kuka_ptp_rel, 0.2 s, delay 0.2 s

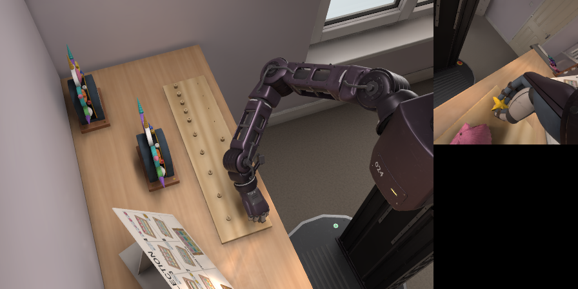R joints 37 55 -70 101 -84 55 105, 348 -143 36, 0 3 -100, -22 98 3, 15, tips 13 19 105, 20 46 105, 5 46 106, -8 34 53, -18 33 48. Torso joints 711. Base. Camera 639 297 1215, -18 -51 -84, -94 34 0

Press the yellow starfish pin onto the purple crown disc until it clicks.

PTP_REL {A1 0.50, A2 0.78, A3 0.23, A4 1.41, A5 0.08, A6 0.43, A7 1.01}
GRIP(0.3)
SET_ring({ring_x 0.1, ring_y -0.1, ring_z -1.4})
SET_little({little_x -0.2, little_y 1.0, little_z -0.5})
